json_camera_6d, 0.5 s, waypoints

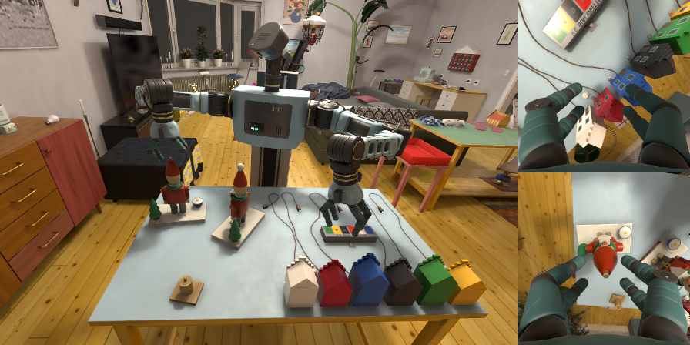R -302 -46 780, -5 87 49, 99 -3 15, 46, tips 19 -31 131, 19 31 131, -19 32 131, -19 -32 131. L 241 144 645, 14 91 38, 71 18 -69, 58, tips 18 37 131, 19 -37 131, -19 -36 131, -19 37 131. Base. Camera 607, 5 -87 -49
{"right": {"position": [-0.302, -0.046, 0.780], "rotation": [-0.147, -0.494, 0.857, 0.988, -0.031, 0.152], "gripper": 0.046, "thumb": [0.019, -0.031, 0.131], "index": [0.019, 0.031, 0.131], "middle": [-0.019, 0.032, 0.131], "ring": [-0.019, -0.032, 0.131]}, "left": {"position": [0.241, 0.144, 0.645], "rotation": [0.695, -0.361, 0.621, 0.706, 0.180, -0.685], "gripper": 0.058, "thumb": [0.018, 0.037, 0.131], "index": [0.019, -0.037, 0.131], "middle": [-0.019, -0.036, 0.131], "ring": [-0.019, 0.037, 0.131]}, "base": [0.000, 0.000, 0.000]}

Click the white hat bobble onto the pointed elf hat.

{"right": {"position": [-0.365, -0.073, 0.711], "rotation": [0.023, -0.260, 0.965, 0.991, 0.131, 0.012], "gripper": 0.047, "thumb": [0.019, -0.031, 0.131], "index": [0.019, 0.031, 0.131], "middle": [-0.019, 0.031, 0.131], "ring": [-0.019, -0.032, 0.131]}, "left": {"position": [0.178, 0.231, 0.678], "rotation": [0.223, -0.536, 0.814, 0.975, 0.132, -0.180], "gripper": 0.058, "thumb": [0.018, 0.037, 0.131], "index": [0.019, -0.037, 0.131], "middle": [-0.019, -0.037, 0.131], "ring": [-0.019, 0.037, 0.131]}, "base": [0.000, 0.001, 0.000]}
